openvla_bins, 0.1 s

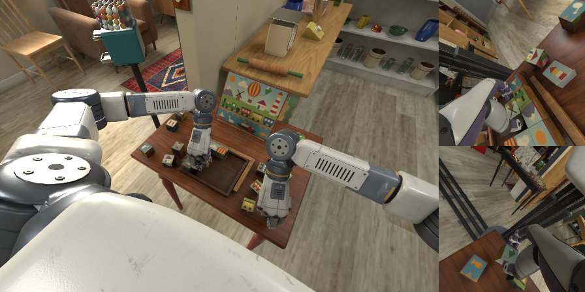R 157 196 550, 0 59 81, -14 80 -58, 33, tips 15 21 124, 24 69 125, 6 70 125, -10 41 57, -22 40 52. L -58 46 693, 28 58 76, 47 -78 42, 48, tips 15 -15 124, 23 -78 125, 6 -78 125, -10 -40 65, -22 -40 58. Camera 629, 0 -59 -81

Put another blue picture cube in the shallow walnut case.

126 125 129 128 136 139 49 128 128 128 128 128 128 128 128 128 128 128 128 128 128 128 128 126 128 140 132 121 127 128 128 128 128 128 128 128 128 128 128 128 128 128 128 128
